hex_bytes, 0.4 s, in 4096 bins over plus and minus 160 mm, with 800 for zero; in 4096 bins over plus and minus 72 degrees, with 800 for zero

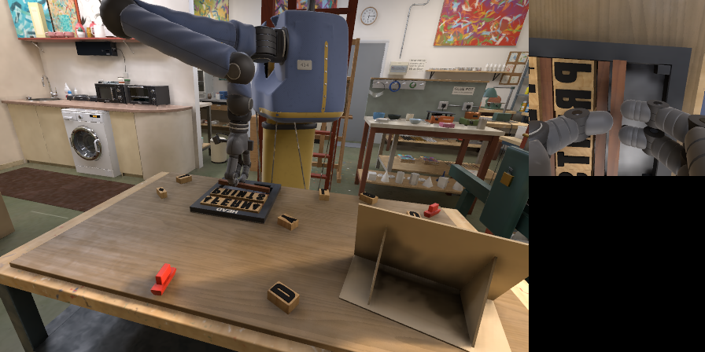R -84 334 794, -5 100 2, 25 0 97, 6, tips 0 -16 159, 15 13 160, -15 13 161. Base. Camera 1266, 1 36 93, 100 -3 0

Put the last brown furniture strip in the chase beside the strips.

7BE7F48568077EB7FEFFF800800800800800800800800800800800800
